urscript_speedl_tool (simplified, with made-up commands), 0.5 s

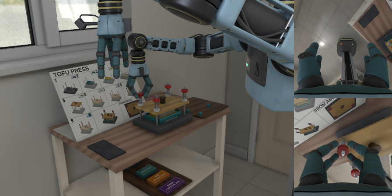R -42 343 1126, 0 100 0, 95 0 31, 22, tips 19 -18 131, 19 19 131, -19 19 131, -19 -19 131. L -89 142 705, 0 100 0, 10 0 99, 112, tips 19 66 131, 19 -66 131, -19 -66 131, -19 66 131. Base. Camera 489, -1 31 95, 100 3 0

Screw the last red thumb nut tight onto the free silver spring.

right: speedl(in_tool([0.000, 0.000, 0.000, 0.01, 0.01, -0.59]), a=5)
right: rq_move(247)
right: set_thumb([0.000, 0.019, 0.000])
right: set_index([0.000, -0.019, 0.000])
right: set_middle([0.000, -0.020, 0.000])
right: set_ring([0.000, 0.018, 0.000])
left: speedl(in_tool([0.000, 0.000, 0.000, 0.00, 0.00, 0.00]), a=5)
left: rq_move(0)
left: set_thumb([0.000, 0.000, 0.000])
left: set_index([0.000, 0.000, 0.000])
left: set_middle([0.000, 0.000, 0.000])
left: set_ring([0.000, 0.000, 0.000])
set_base([0.000, 0.000, 0.000])
